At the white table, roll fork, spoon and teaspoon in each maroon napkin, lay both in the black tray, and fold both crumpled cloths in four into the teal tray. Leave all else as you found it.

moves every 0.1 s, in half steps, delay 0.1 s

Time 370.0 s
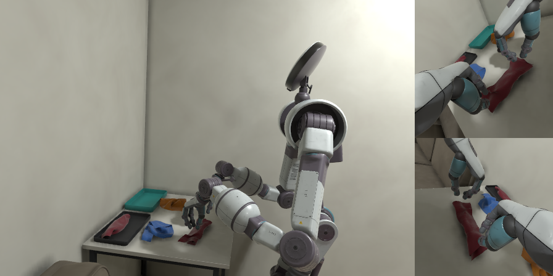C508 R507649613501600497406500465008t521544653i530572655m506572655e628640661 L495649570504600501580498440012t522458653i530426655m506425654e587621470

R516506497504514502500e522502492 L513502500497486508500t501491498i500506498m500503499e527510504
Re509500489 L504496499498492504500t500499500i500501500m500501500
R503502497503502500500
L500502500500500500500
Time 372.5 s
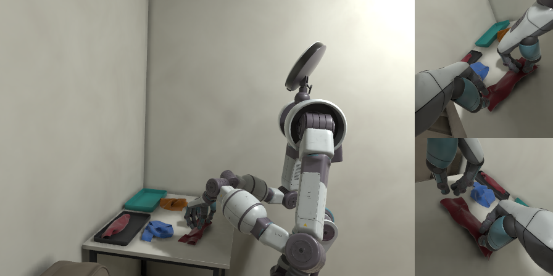C508 R507660608500600500400500497008t521544653i530572655m506572655e631640660 L496650570500600500584500445008t522456653i530428655m506427655e591623471

R498502501
R498506501
hold
hold
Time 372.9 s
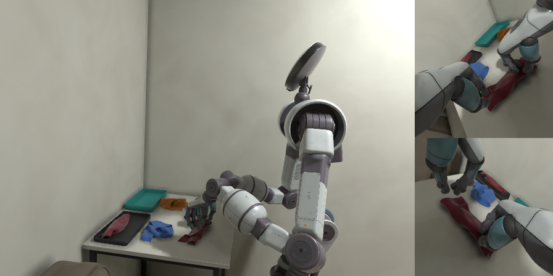C508 R507661609500600500400500497008t521544653i530572655m506572655e631640660 L496650570500600500584500445008t522456653i530428655m506427655e591623471

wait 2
R500504500
R500506500
R500506500
hold
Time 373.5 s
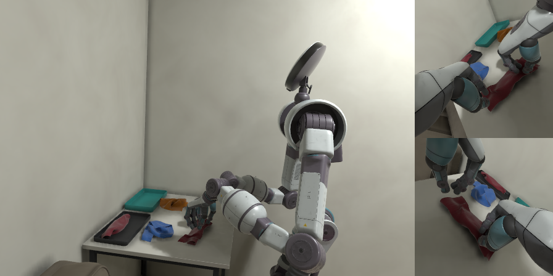C508 R507662609500600500400500497008t521544653i530572655m506572655e631640660 L496650570500600500584500445008t522456653i530428655m506427655e591623471

hold
hold
R500504500
R500506500
hold
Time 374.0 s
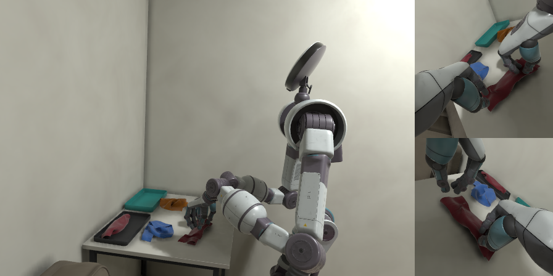C508 R507663609500600500400500497008t521544653i530572655m506572655e631640660 L496650570500600500584500445008t522456653i530428655m506427655e591623471

R500502500
hold
hold
hold
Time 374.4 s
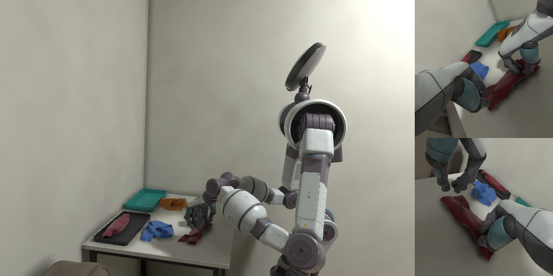C508 R507663609500600500400500497008t521544653i530572655m506572655e631640660 L496650570500600500584500445008t522456653i530428655m506427655e591623471

hold
R500504500
R500506500
hold
hold
